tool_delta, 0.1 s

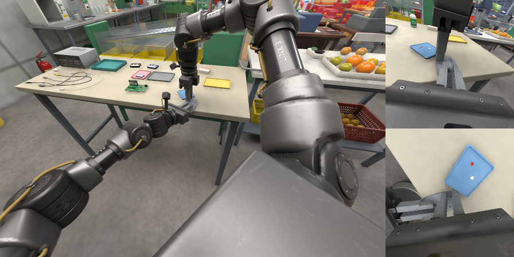R -18 384 593, 0 100 0, 34 0 94, 14. L -19 388 533, 53 19 82, 84 0 -54, 12. Camera 404, 0 71 70, 100 0 0

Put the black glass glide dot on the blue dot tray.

R500501502500500500496 L497499501500499500500
